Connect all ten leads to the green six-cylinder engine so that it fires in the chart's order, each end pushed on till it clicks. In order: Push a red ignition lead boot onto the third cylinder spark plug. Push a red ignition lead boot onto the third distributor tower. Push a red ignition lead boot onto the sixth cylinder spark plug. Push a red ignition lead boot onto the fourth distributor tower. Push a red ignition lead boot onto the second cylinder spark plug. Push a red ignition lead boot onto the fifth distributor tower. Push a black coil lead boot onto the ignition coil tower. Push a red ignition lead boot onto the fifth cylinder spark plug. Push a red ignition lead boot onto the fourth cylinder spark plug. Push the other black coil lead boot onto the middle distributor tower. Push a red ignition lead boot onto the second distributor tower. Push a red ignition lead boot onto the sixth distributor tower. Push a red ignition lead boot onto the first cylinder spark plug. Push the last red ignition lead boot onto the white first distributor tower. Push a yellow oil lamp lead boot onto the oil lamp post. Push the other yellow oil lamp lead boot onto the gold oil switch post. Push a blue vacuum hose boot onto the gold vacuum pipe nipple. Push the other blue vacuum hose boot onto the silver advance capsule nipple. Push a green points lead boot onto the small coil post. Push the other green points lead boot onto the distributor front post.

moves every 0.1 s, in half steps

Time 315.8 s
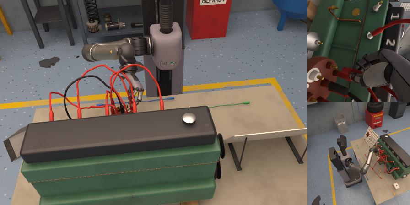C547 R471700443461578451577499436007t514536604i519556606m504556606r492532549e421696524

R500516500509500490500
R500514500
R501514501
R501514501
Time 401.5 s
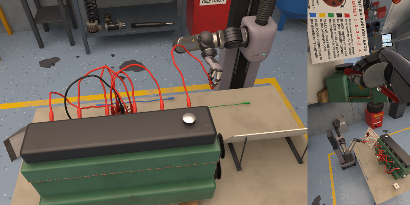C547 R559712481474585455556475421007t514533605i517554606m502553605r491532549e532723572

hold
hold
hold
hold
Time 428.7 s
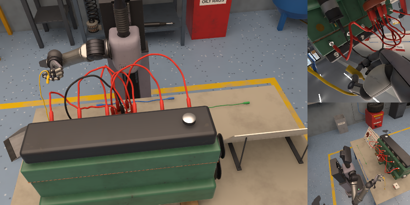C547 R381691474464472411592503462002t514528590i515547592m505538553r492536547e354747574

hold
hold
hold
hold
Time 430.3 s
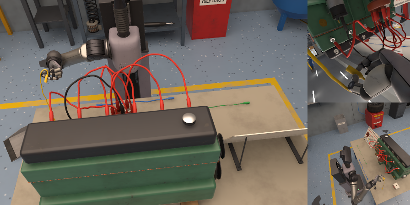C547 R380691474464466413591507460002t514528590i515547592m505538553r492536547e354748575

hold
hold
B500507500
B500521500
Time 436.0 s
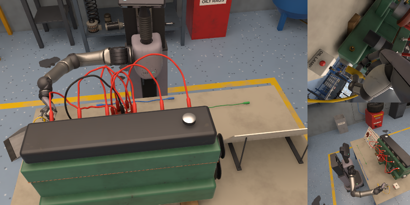C547 R365744456462536415591498458002t514528590i517547592m505538553r492536547e377745573

R495510387t502513493i501487492
R495510387t503514493i503486491
R495510387t503515493i503486491
R493510388
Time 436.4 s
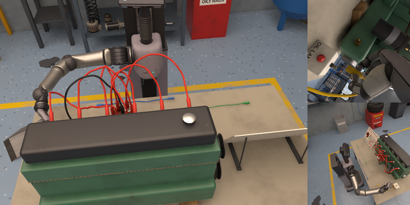C547 R364746441462536415591498459001t514528590i515547592m505538553r492536547e376736558

R491508389
R491508394
R495506422
R499502453
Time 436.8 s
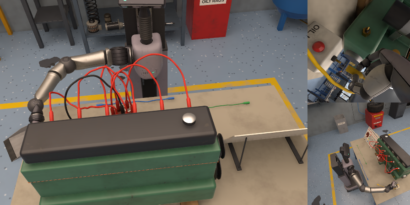C547 R362748423462536415591498458001t514529590i516547592m505538553r492536547e380726541

hold
Rt502511495i502490494
Rt501507497i501493496
hold
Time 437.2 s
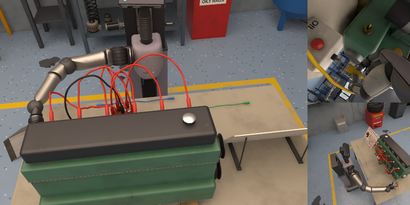C547 R362748422462535415591498458002t514528590i515547592m505538553r492536547e381726538

hold
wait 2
R502496504
hold
hold
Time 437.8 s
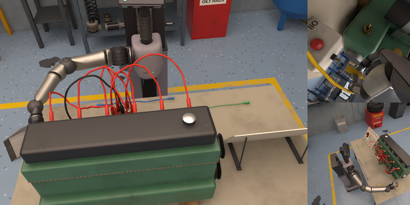C547 R362748422462535415591498458002t514528590i515547592m505538553r492536547e381726538

R501498501
hold
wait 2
R504506501490500496500
R504514504480500492500i502492496
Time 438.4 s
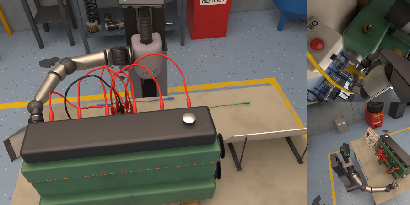C547 R363748422462534414591496458002t514528590i515547592m505538553r492536547e381726538

R503518506480500492500
R500516506t502508496
R503512503494500497500
R501512501
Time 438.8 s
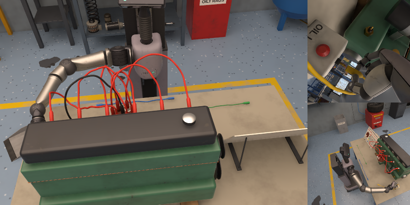C547 R363750422463529412591491459002t514528590i517547592m505538553r492536547e380729540

R501514501
R501516501
R501516501
R501518501t501509496i500491494
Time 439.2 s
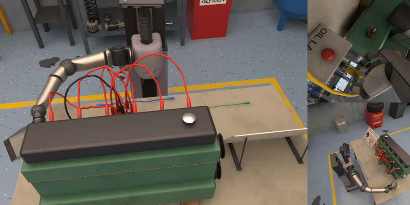C547 R363753422463528412591490459002t515528590i517547592m505538553r492536547e380730540

R500520500t501510495i500489493
R500522500t502512494i501488492
R500524500t503513494i502487492
R499526501t504514493i501485491
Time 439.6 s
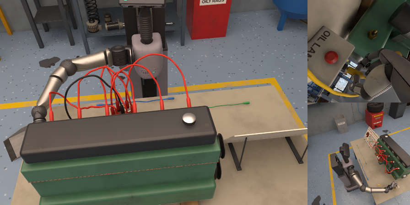C547 R363754422463528411591490459001t512529590i516547592m505538553r492536547e380730539

Rt505516492i502484490
hold
hold
Rt506516491
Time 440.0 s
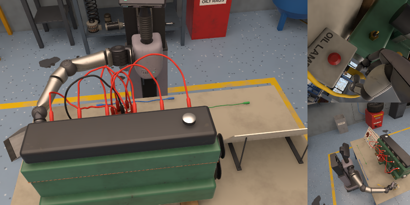C547 R363755422463528411591490459001t512529590i516547592m505538553r492536547e380731539

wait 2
R500508500
R500502500
R500494500
R499490501
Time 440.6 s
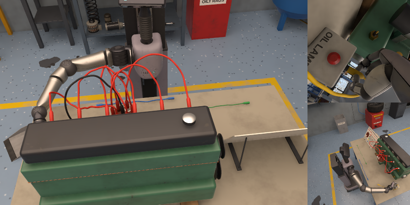C547 R363755422463528412591490459001t513529590i516547592m505538553r492536547e380730539

R499490501
R500492503
hold
hold
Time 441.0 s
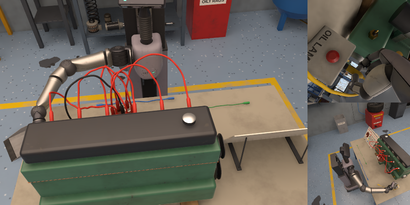C547 R363754422463529412591491459001t515529590i516547592m505538553r492536547e380730539

hold
Rt501508496i501491495
Rt499500500i500499500
Rt500499500i500501500
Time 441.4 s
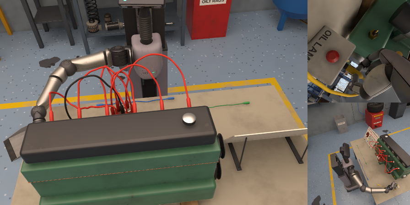C547 R363754422463529412591491459002t515528591i515547593m505538553r492536547e380730539

Rt500498500i500503500
Rt500497499i500503499
Rt499492499i499509499m500499502r500499502
Rt499491501i499510499m500499506r500498505
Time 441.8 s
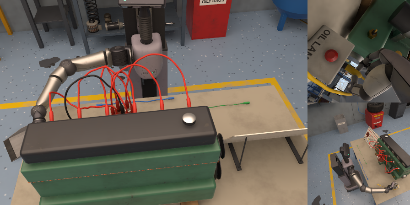C547 R363754423463528412591490459008t515524590i515552592m505538553r492536547e380730540

Rt499496500i499507499m500498506r500498506
Rm500499506r500499505
Rm500500504r500499504
Rm500500503
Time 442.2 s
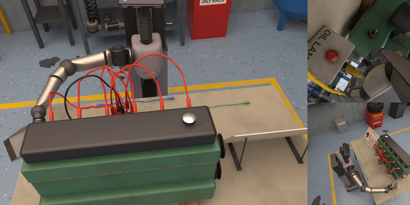C547 R363754423463529412591490459015t514520590i514559591m505536560r492534554e380730540

hold
Rm500500501
R503496503
R506494508
R511488518
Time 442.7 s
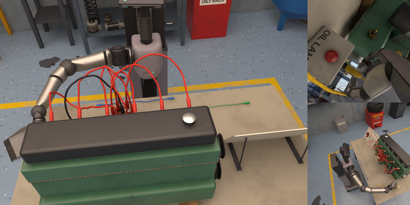C547 R363754423463529412591490459015t514520590i514559591m505536562r492533555e380730540

R516484530
R520476543501500499500
R524478551508500494500
R524482554516500488500
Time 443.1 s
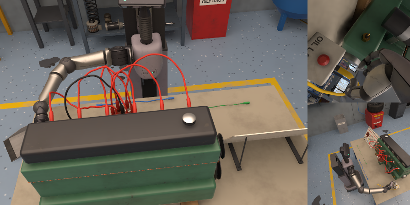C547 R365751428463530412591490459015t514520590i514559591m505536562r492533555e378731547

R521490551526500480500
R516496547534500477500
R512504543540502474500
R510508542544502472500
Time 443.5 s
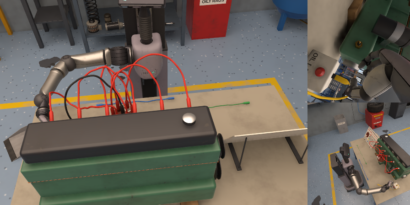C547 R368751436467547418589487457015t514520590i514559591m505536562r492533555e377733553

R509508541545504471500
R509508541545504471500
R509510541545504471500
R510510539545502471500
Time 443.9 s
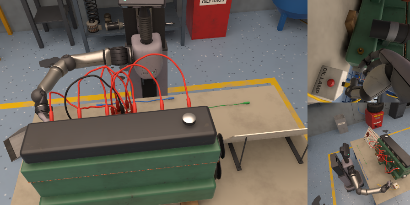C547 R370753443475569432586484452015t514520590i514559591m505536562r492533555e376733553

R510510539547502472500
R510510539546504474500
R510510539546504474500
R510510539546504474500
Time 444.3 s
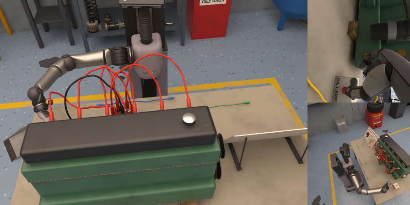C547 R372756449486586452583484447015t514520590i514559591m505536562r492533555e377731551

R510510536546504474500
R510512536546504474500
R510514536547504475500
R512514538547504475500
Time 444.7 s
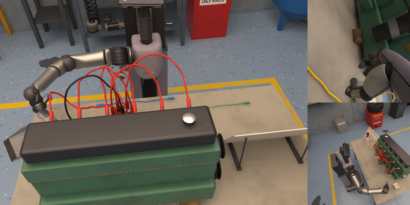C547 R373758456498597474579486441015t514520590i514559591m505536562r492533555e378729548

R510514539547506475500
R510514539547506475500
R509514538546506477500
R510514536547504478500
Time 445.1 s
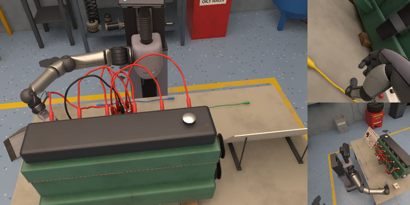C547 R375761462511599498576490436015t514520590i514559591m505536562r492533555e379727543

R510516536547504478500
R510516536547504478500
R509512532539504481500
R507508522528502487500
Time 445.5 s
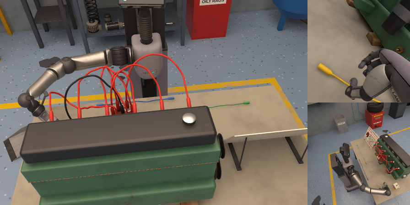C547 R377763468522596520574497433015t514520590i514559591m505536562r492533555e381726538

R503502511514502494500
hold
hold
hold
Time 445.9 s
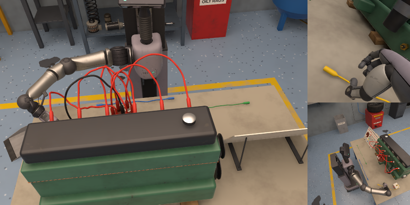C547 R377764470526593527573500432015t514520590i514559591m505536562r492533555e381726537

R513512512500498500500
R524526524500496500500t500502500i500498500
R531538534t500501500
R534542537500496500500t500502500
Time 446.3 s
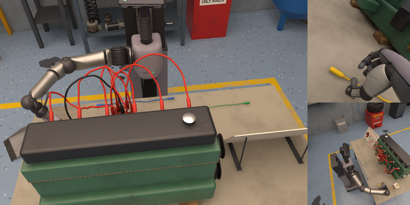C547 R380768473525593528574500433013t514521590i514557591m505536562r492533555e380727541

R533542535500496500500t500499500i500500501
R533540532500494500500t500502500i500498500
R524536524t500500501i500500501
R516530515i500500499
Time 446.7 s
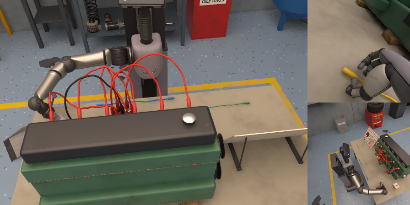C547 R384774478525593529576500435012t514522591i514557592m505536562r492533555e377731548

R509526508t500499500i500501500
R504522504
hold
hold
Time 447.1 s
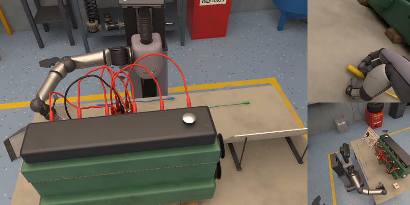C547 R385777479525593529576500435013t514521590i514557591m505536562r492533555e377732549

hold
Rt500504500i500496500
Ri501495500
hold
Rt500503500i500495500
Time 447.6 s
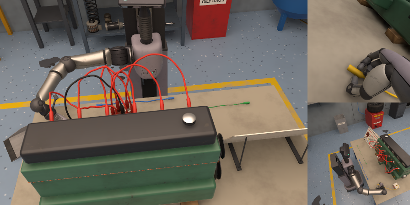C547 R385777479525593529576500435007t514525590i515553592m505536562r492533555e377732549

Ri500495500
Ri500495500
Rt500502500i501495500
Rt500503500i500499500
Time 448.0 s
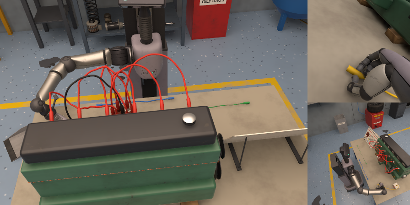C547 R385777479525593529576500435003t515526590i515548592m505536562r492533555e377732549

Rt500501500i500499499
Rt500502499i500497498m500500498r500500498
Rm500500497
Rt500503499i501496499r500500497
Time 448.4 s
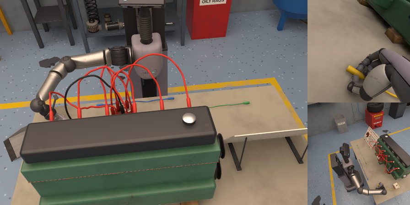C547 R385778479525593529576500435003t515527590i515548591m505537560r492533553e377732549

Rt500502500i500497500m500500497
Rr500501498
Ri500498499m500500498
hold
Rt500503499
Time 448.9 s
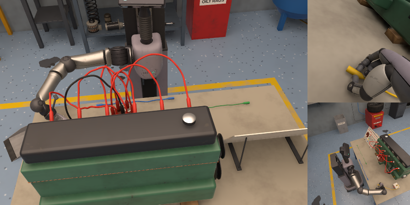C547 R385777479525593529576500435003t515527590i515547592m505537557r492534551e377732549

Ri501497498r500501499
R503494500t501504499i501496498m500501499r500501498
R503486500i501495498m500501498
R503478500t500503499i500497499
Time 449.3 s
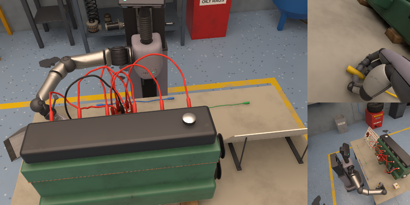C547 R385777479525593529576500435003t515527590i516547592m505537556r492535550e377732549

R500474500m500499500
R500480500r500500501
R500488500m500500501
Rm500500501r500499501
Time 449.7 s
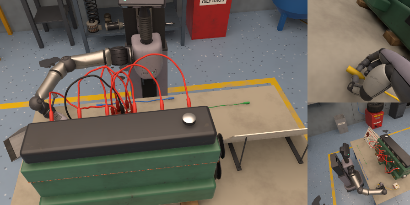C547 R385774479525593529576500435002t514527590i515547592m506537556r492535550e377731549

hold
hold
R503478500499504501500t501504499i501496498
R503460497500508503500t501506498i501494497m500500499r500501499
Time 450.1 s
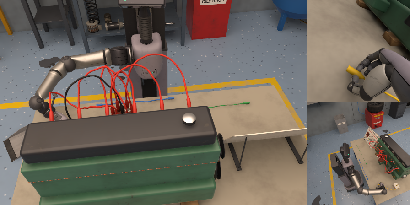C547 R385773478525593528576500435002t515527590i515547592m506537557r492534550e377731549

R505450491500518503500t501507497i501493496m500501498r500501498
R505454486499528504500t501508497m500500498
R508464480500540506500m500500498r500501498
R507472477500546506500m500501498
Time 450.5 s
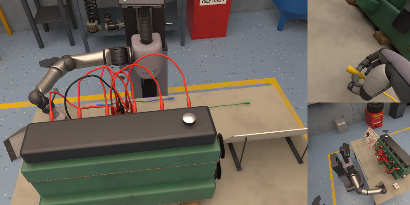C547 R386766476526593524565502424002t515528590i515547592m506537554r492536548e377732552

R509476476500552506500
R509478473500552506500
R507480471499554504500
R509484470500554503500
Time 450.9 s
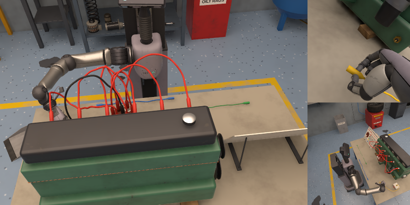C547 R387763472529594517541504409002t515528590i515547592m506538553r492536548e376734555

R507488469501554501500
R507492469503554500500
R506492467503554500500
R506494467503554500500
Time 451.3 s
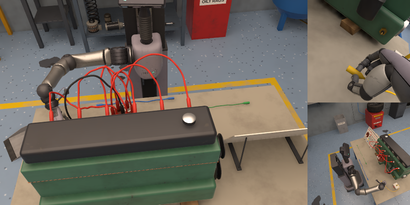C547 R387762466533594509513505401002t515528590i515547592m506538553r492536548e376735557

R506494467503552497500
R506494467503552497500
R506494467504552496500
R506494467504554496500
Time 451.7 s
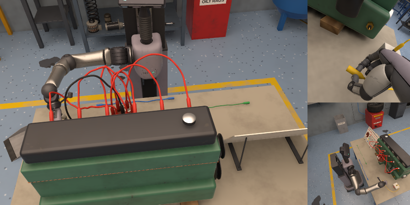C547 R388761461536593502486507401002t515528590i515547592m506538553r492536548e376734557

R506494467505554494500
R507494466504554493500
R507494466505552491500
R506494467507552490500
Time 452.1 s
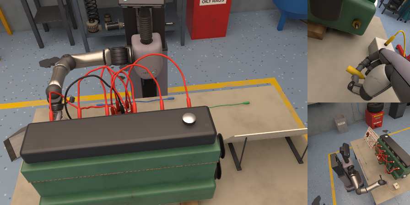C547 R389760455539592493459511410002t515528590i515547592m506538553r492536548e376733554

R506494467507552490500
R506494467508552488500
R506494467508552488500
R506494467508552485500
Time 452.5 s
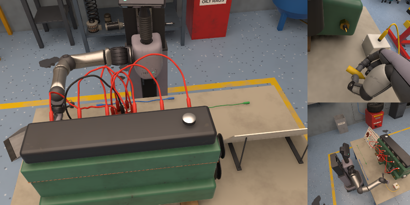C547 R389760450542590486437518425002t515528590i515547592m506538553r492536548e377730549

R506494467508552485500
R506494467508550485500
R506494467509550484500
R506494467511550483500e518480454
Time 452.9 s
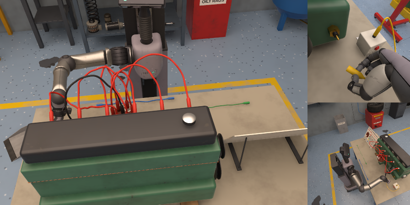C547 R390759445545587478421527445002t515528590i515547592m506538553r492536548e379726543

R506494467509550481500e519484452
R506494467509548481500
R506494467510548480500i501492496r500500499
R507494466512548478500
